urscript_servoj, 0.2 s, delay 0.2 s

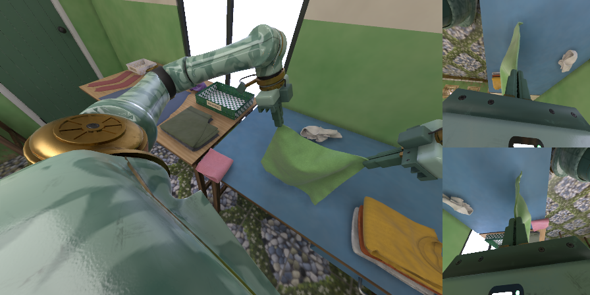R joints 91 19 -73 80 123 -99 -14, 537 -2 1077, 2 41 -91, -97 -23 -13, 2. L joints 77 59 -56 113 122 -103 8, 479 235 1083, 23 -34 -91, 95 29 13, 2. Torso joints 344. Base. Head 52 49. Camera 112 61 1377, 41 52 -75, 78 -62 0
servoj([1.5922, 0.3241, -1.2812, 1.3947, 2.1481, -1.7203, -0.2509]) # right
rq_move(249) # right
servoj([1.3399, 1.0342, -0.9698, 1.9787, 2.1265, -1.8026, 0.1478]) # left
rq_move(251) # left
set_torso([0.344])
set_base([0.000, 0.000, 0.0000])
set_head([0.9022, 0.8511])

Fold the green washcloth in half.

servoj([1.5941, 0.3102, -1.2686, 1.3099, 2.1716, -1.7560, -0.3311]) # right
rq_move(255) # right
servoj([1.3540, 0.9916, -0.9865, 1.9635, 2.0934, -1.7993, 0.2016]) # left
rq_move(255) # left
set_base([-0.013, 0.026, -0.0278])
